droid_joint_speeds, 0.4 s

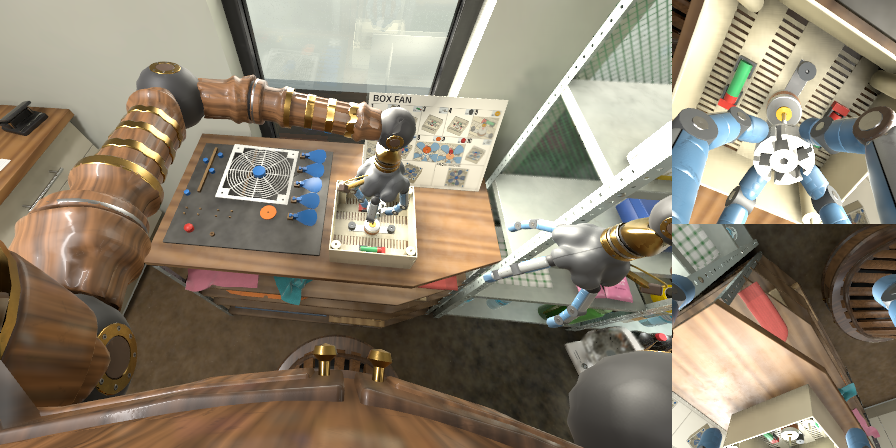R joints -69 -55 90 144 73 -109 -74, 366 -420 212, 9 15 -99, -25 96 12, 195, tips 0 -110 179, 109 0 179, 0 109 179, -109 0 179. L joints 18 82 -102 107 79 -82 -15, 554 -68 143, 0 1 -100, 27 96 1, 47, tips 0 32 178, 33 0 178, 0 -35 178, -34 0 178. Torso joints 413. Base. Head 6 60. Camera 102 3 821, 49 5 -87, 10 -100 0

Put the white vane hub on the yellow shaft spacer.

[0.00, 0.00, 0.00, 0.00, 0.00, 0.00, 0.00, 0.00, 0.000, 0.000, 0.000, 0.000, 0.000, 0.000, 0.000, 0.000, 0.000, 0.000, 0.000, 0.000, 0.00, -0.02, -0.02, -0.02, -0.02, 0.01, 0.00, 0.83, 0.000, 0.000, 0.000, 0.000, 0.000, 0.000, 0.000, 0.000, 0.000, 0.000, 0.000, 0.000, 0.000, 0.000, 0.000, 0.000, 0.00, 0.00]
